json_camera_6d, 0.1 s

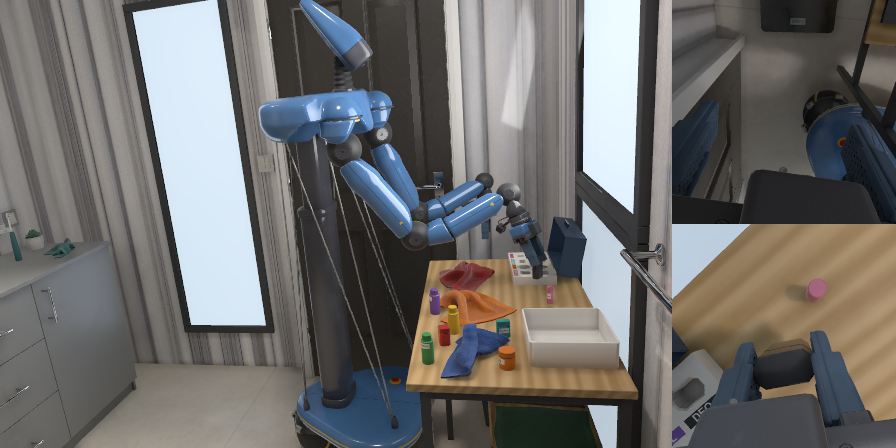R 631 111 1682, 39 92 -7, -70 25 -67, 40. L 643 37 2303, 10 96 25, -32 27 -91, 94. Base. Camera 712, -11 -96 -25
{"right": {"position": [0.631, 0.111, 1.682], "rotation": [0.598, -0.313, -0.738, -0.699, 0.246, -0.671], "gripper": 0.040}, "left": {"position": [0.643, 0.037, 2.303], "rotation": [0.942, -0.016, -0.335, -0.318, 0.270, -0.909], "gripper": 0.094}, "base": [0.000, 0.000, 0.000]}

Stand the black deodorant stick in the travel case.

{"right": {"position": [0.647, 0.105, 1.708], "rotation": [0.685, -0.347, -0.641, -0.587, 0.258, -0.767], "gripper": 0.037}, "left": {"position": [0.643, 0.037, 2.303], "rotation": [0.942, -0.016, -0.335, -0.318, 0.270, -0.909], "gripper": 0.094}, "base": [0.000, 0.000, 0.000]}
